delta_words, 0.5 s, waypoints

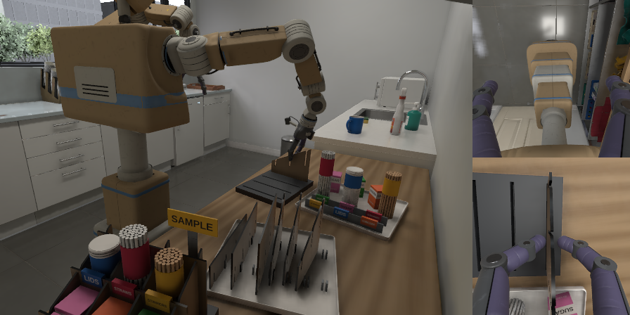R 237 359 1086, -21 94 26, 64 -7 76, 13, tips 0 -15 146, 0 15 147. L -199 134 1311, 0 100 0, 87 0 -50, 126, tips 0 75 146, 0 -74 147. Base. Camera 1309, 1 32 95, 100 -3 0

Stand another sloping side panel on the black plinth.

R up 55 close 1t500500500i500500500 L right 0 tipaway 0 B500500500
